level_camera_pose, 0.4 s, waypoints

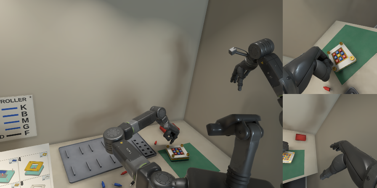R 499 305 945, 0 100 0, 14 0 99, 96, tips 15 -12 123, 21 106 124, 4 106 125, -13 107 122, -28 104 102. L 249 722 1006, 0 100 0, -97 0 -24, 0, tips 22 -44 81, 17 -48 125, 6 -44 74, -10 -41 66, -22 -38 60. Base. Camera 1599, 4 39 92, 99 -10 0
R625576486500600500514500599096t500500500i500500500m500500500r500500500l500500500 L562681501500600500403500476000t500500500i500500500m500500500r500500500l500500500 B500500500

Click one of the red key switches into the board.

L576684501500600500403500476000t500500501
